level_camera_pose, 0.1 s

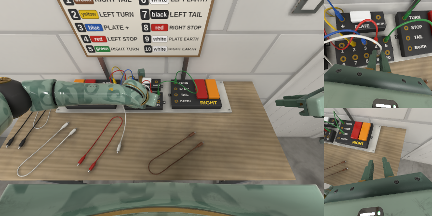R 404 393 280, -25 79 56, 91 -1 41, 26. L -55 529 390, 18 83 53, 94 1 -34, 11. Base. Head 0 57. Camera 604, 0 84 54, 100 0 0
R601598320475579556591499541026 L486632347518583553594501466011 B500500500 E500500

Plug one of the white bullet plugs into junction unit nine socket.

L486634347518583553594501466000
